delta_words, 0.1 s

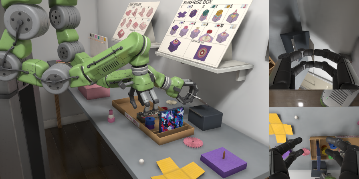R 40 367 828, 12 99 6, -48 1 88, 61, tips 19 -38 139, 18 39 138, -18 38 138, -18 -38 139. L 279 375 1012, 88 42 23, 41 -91 11, 0, tips 19 5 128, 18 -8 128, -18 -6 131, -18 6 130. Base. Camera 533, 0 33 95, 100 -1 0

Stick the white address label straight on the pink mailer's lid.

R right 0 open 13t500492508i500508508m500509508r500491508 L left 39 up 19 away 2 tipaway 0t500496498i500506497m500513492r500488493 B500500500
